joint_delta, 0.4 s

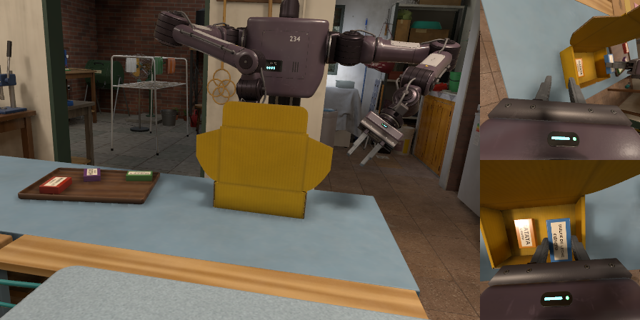R joints 95 24 -108 105 -70 -14 -11, 478 -60 916, 25 0 -97, 1 -100 0, 44. L joints 74 89 -92 118 -35 12 -70, 462 255 958, 39 -57 -72, -27 -82 50, 33. Torso joints 756. Base. Camera 1494 118 1200, -95 -18 -26, -20 98 6

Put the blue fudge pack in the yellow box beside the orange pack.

R495463505478494498519497 L500500500501500499500500 B500500500
